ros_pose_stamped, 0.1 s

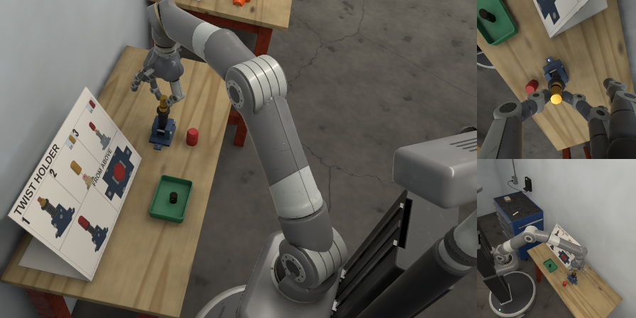R 615 -358 974, 0 0 -100, 96 -28 0, 17, tips 0 -22 175, 30 95 177, 0 18 177, -30 95 176. Base. Camera 172 522 1917, 12 -63 -77, -92 -37 15
pose: {position: {x: 0.6153, y: -0.3580, z: 0.9741}, orientation: {x: -0.801, y: -0.599, z: -0.001, w: 0.001}}
gripper: {position: 0.0169}
thumb: {thumb_x: 0.0000, thumb_y: -0.0219, thumb_z: 0.1751}
index: {index_x: 0.0303, index_y: 0.0949, index_z: 0.1765}
middle: {middle_x: 0.0000, middle_y: 0.0183, middle_z: 0.1772}
ring: {ring_x: -0.0303, ring_y: 0.0947, ring_z: 0.1762}
base: {forward: 0.0000, left: 0.0000, turn_left: 0.000}

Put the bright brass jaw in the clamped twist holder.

pose: {position: {x: 0.6153, y: -0.3581, z: 0.9699}, orientation: {x: -0.801, y: -0.599, z: -0.001, w: 0.001}}
gripper: {position: 0.0024}
thumb: {thumb_x: 0.0000, thumb_y: -0.0092, thumb_z: 0.1705}
index: {index_x: 0.0303, index_y: 0.0948, index_z: 0.1766}
middle: {middle_x: 0.0000, middle_y: -0.0011, middle_z: 0.1694}
ring: {ring_x: -0.0303, ring_y: 0.0944, ring_z: 0.1764}
base: {forward: -0.0001, left: 0.0000, turn_left: 0.000}
